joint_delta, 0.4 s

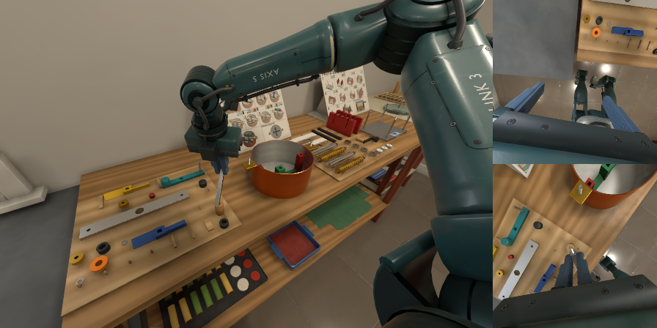R joints 128 25 -123 101 -72 74 102, 479 -132 187, 18 -14 -97, -60 -80 1, 9. L joints 130 64 -89 124 -53 109 -113, 291 248 310, 0 0 -100, 0 -100 0, 110. Torso joints 334. Base. Head -24 36. Camera 109 -35 477, 74 -33 -59, -41 -91 0

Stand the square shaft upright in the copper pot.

R533740480665150456323491 L500500500501500500500500 B500500500 E499500
